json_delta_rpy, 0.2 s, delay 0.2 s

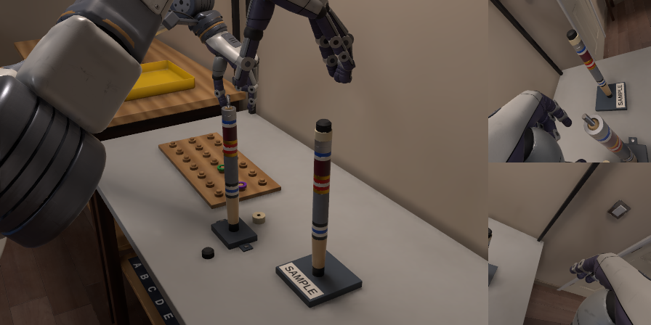R 556 -188 1226, 0 0 -100, 100 0 0, 96, tips 15 -12 123, 21 106 124, 4 106 125, -13 107 122, -28 104 102. L 565 240 1038, -1 -8 -100, -76 65 -4, 31, tips 15 -15 124, 15 -79 126, 7 -43 74, -10 -40 66, -21 -39 59. Base. Camera 386 -806 1424, 16 88 -44, 98 -19 -3

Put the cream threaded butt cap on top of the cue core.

{"left": {"position": {"x": 9.4, "y": 3.5, "z": -33.9}, "rotation": {"roll": 0.8, "pitch": 0.0, "yaw": -2.2}, "grip": 0.33}}
